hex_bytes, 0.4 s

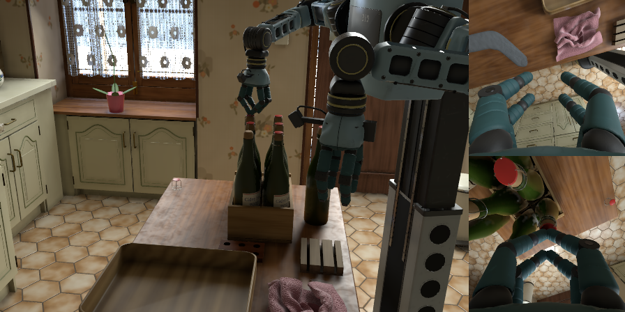R 67 393 1507, -2 100 -1, -82 -1 57, 0, tips 18 -5 128, 19 6 128, -19 5 129, -19 -6 129. L 178 331 759, 0 100 0, 40 0 92, 38, tips 19 27 131, 19 -27 131, -19 -27 131, -19 26 131. Base. Camera 724, 0 34 94, 100 -1 0

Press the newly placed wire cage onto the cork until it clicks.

80581B746800800800FFA7FF74C8468008E08798008E787E8007228788237FD804800800800A87800800800800800800800800800800800800800800800
